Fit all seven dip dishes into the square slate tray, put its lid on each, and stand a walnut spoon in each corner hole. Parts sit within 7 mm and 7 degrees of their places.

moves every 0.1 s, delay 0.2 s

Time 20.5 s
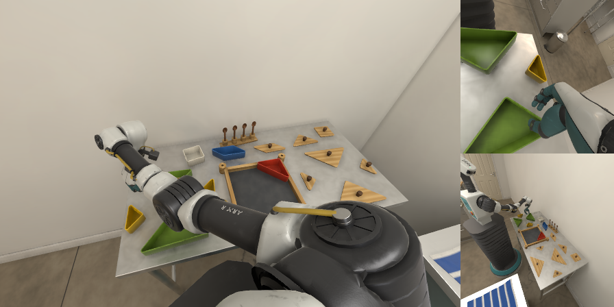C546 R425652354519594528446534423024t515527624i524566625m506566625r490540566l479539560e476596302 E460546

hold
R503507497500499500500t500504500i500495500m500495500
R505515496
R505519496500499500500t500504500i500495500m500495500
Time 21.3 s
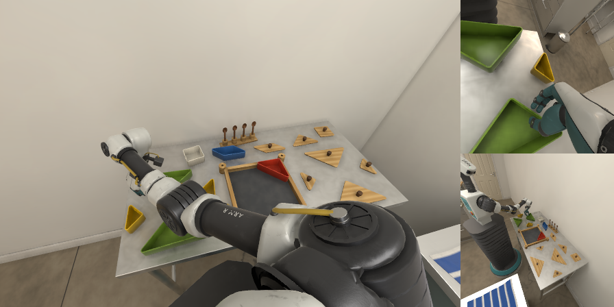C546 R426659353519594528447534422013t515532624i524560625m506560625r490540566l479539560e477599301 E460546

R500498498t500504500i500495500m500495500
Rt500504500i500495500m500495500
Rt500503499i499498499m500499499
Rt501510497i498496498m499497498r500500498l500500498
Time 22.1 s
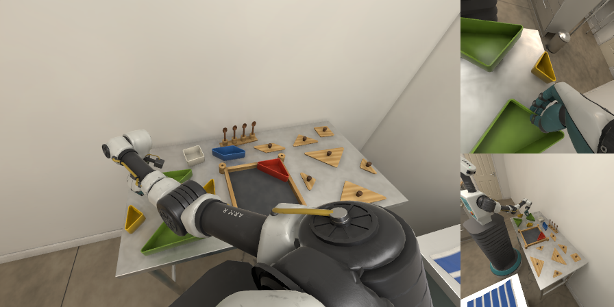C546 R426660353519594528447533422001t515538624i524553625m506553625r490540564l478540558e477599301 E460546

R500484499r500500497l501500498
R500479498r500500497l500500498
R500477498
R500474498r500501497l500500498
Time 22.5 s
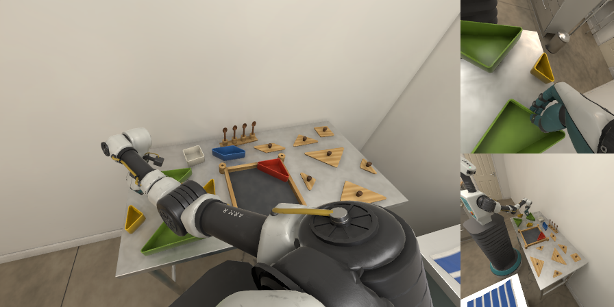C546 R426657353519594527447533422000t516538624i524553626m507553625r490540561l479540555e477599301 E460546

R500472499
R500476499
R500483499t501516494r499501499l500501499
R500490498
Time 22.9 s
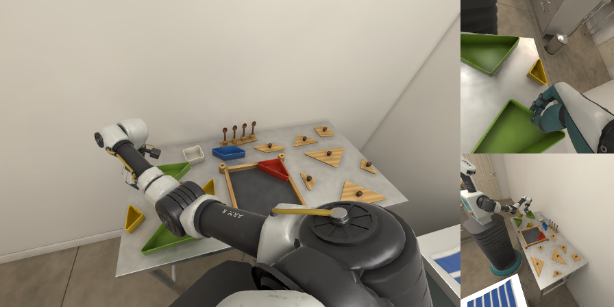C546 R426647353519594528447533422000t516538624i524553626m507553625r491541557l479540553e477599301 E460546

hold
Rr500502499l500501499
hold
hold
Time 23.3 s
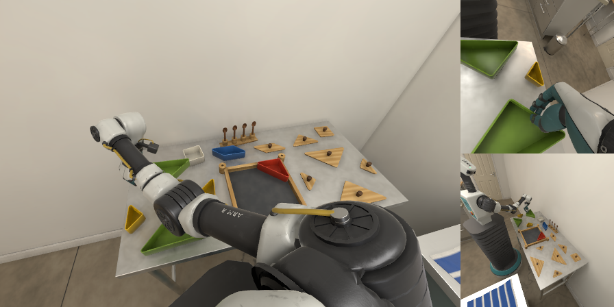C546 R426643353519594527447533422000t515538624i523553626m507553625r490541557l478541552e476598301 E460546

B500502496
B499507486
B498515471
B497523456
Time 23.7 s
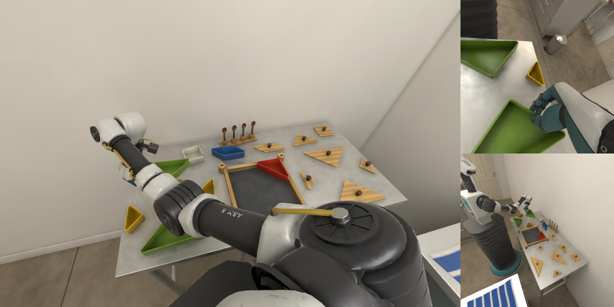C546 R426643353519594527447533422000t515538624i523553626m507553625r490543556l478542551e476598300 E460546

R498497496 B497529445
B497533437
B497536431
B497536429
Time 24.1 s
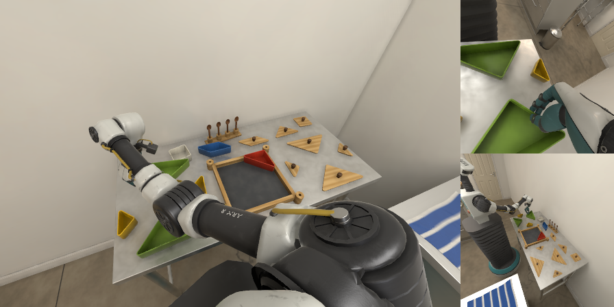C546 R426643352519594528447533422000t515538624i523553626m507553625r490543556l478542551e475598301 E460546

B497534433
B497531439
B498527448
B498520461
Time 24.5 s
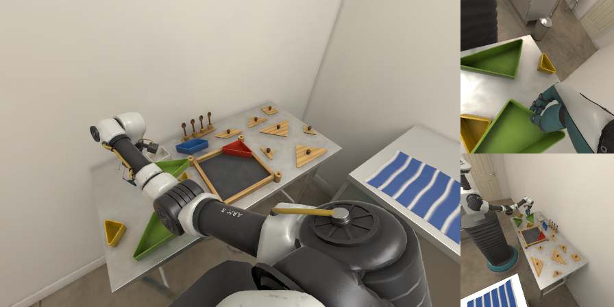C546 R426643353519594527447533422000t515538624i523553626m507553625r490543556l478542551e476598302 E460546

B498513475
hold
hold
hold
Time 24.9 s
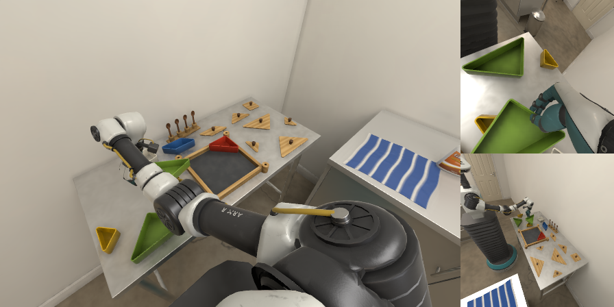C546 R427643354519594528447533422000t515538624i523553626m507553625r490543556l478542551e477598302 E460546

hold
hold
hold
R505496500500505502500
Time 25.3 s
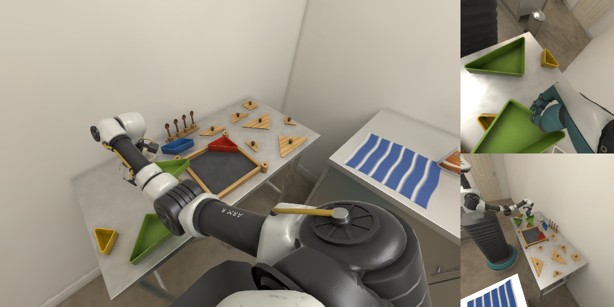C546 R426643353519594527447533422000t515538624i523553626m507553625r490543556l478542551e476598300 E460546

R514494504500512504500
R524493509499519506500
R530493512499525508500
R534493514498530510500
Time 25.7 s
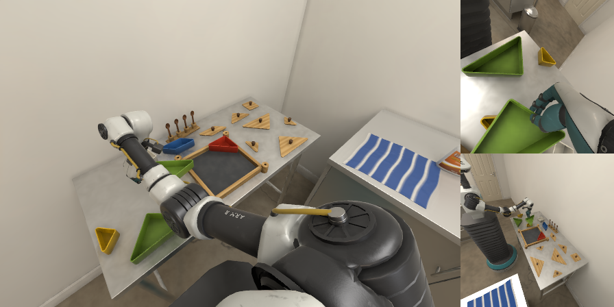C546 R430642355518595525437531429000t515538624i523553626m507553625r490543556l478542551e479602301 E460546

R537493514498534510500
R538493515497535509500
R538493515497535507500
R538493515496535506500
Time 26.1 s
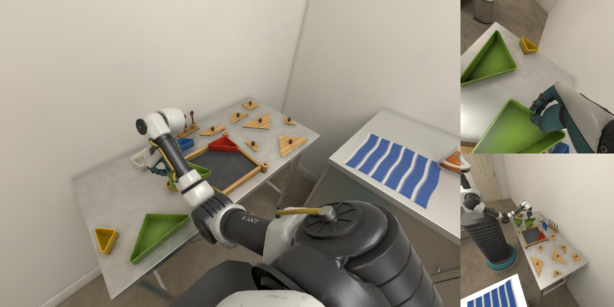C546 R444640360513598515409518464000t515538624i523553626m507553625r490543556l478542551e494614302 E460546

R538494515496536506500
R538495516495536505500
R538496515495535504500
R538497515494536502500
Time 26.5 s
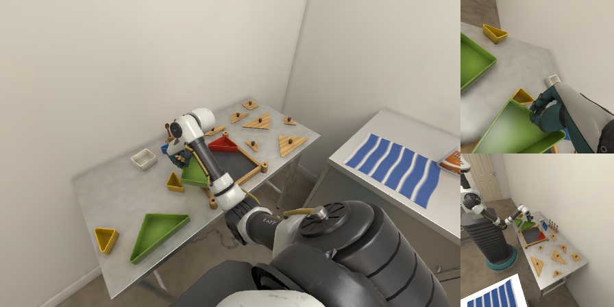C546 R460638367508600503401508513000t515538624i523553626m507553625r490543556l478542551e514623304 E460546

R538498515494536501500
R537500515493536500500
R537502515493535499500
R538504516492536498500
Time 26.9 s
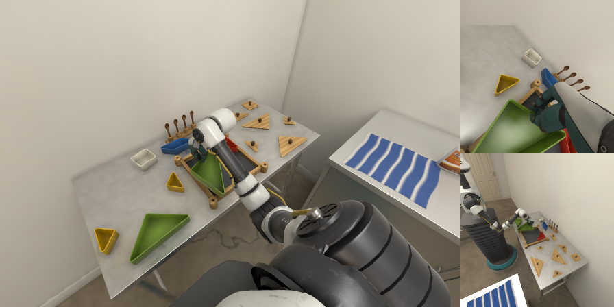C546 R476638374503600492420508560000t515538624i523552626m507553625r490543556l478542551e531625306 E460546

R538505516492536498500t500516494i499493497m499493498
R538505515492535496500
R537505515491534495500
R533505513492530495500
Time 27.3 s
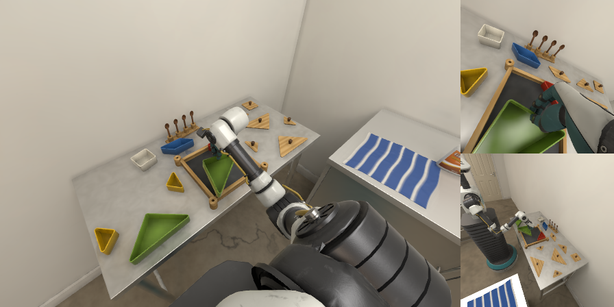C546 R492640380498598480461518590000t515538624i524552626m507553626r490543556l478542551e543623308 E460546

R528504511493526495500
R521503508494519496500
R513502505496512497500
R506500501498506498500
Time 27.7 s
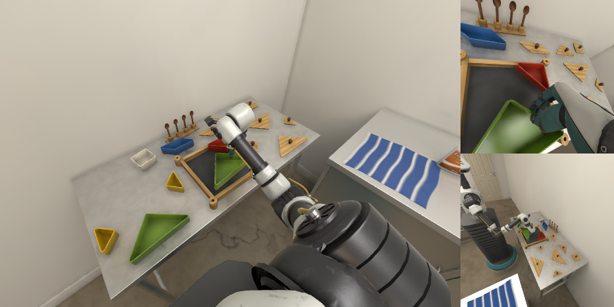C546 R505643386494595470502530595000t515538624i524552625m507553626r490543556l478542551e546620311 E460546

Rt501516494m499492496
hold
hold
R500498499
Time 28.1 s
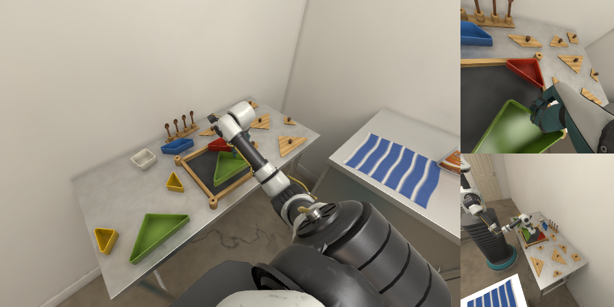C546 R508644387493595468510532594000t515538624i524552625m506553626r490543556l478542551e546619313 E460546

R500501499500500499500
R501505498500501496500
R500508498500501495500
R500510498
